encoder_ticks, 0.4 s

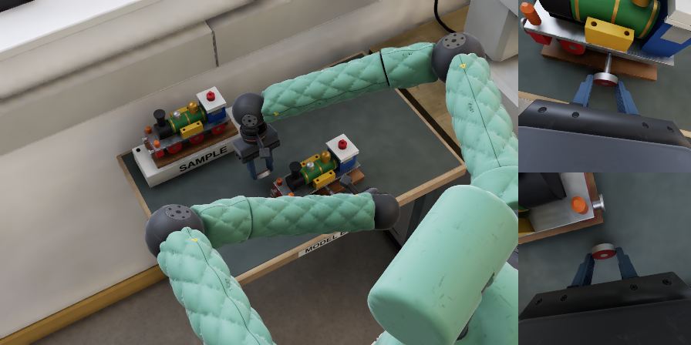R joints 83 46 -104 95 -87 77 -121, 769 -260 51, -19 4 -98, 19 98 1, 40. L joints 79 -9 -115 102 30 -88 -64, 561 -342 39, 70 -13 -71, -18 -98 0, 39. Torso joints 799. Base. Camera -73 438 1552, 45 -37 -81, -67 -74 -4
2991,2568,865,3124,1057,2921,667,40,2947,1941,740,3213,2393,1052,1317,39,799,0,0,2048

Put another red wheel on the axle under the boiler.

2966,2583,876,3046,1218,3058,557,30,2947,1941,740,3214,2392,1052,1317,30,799,0,0,2048
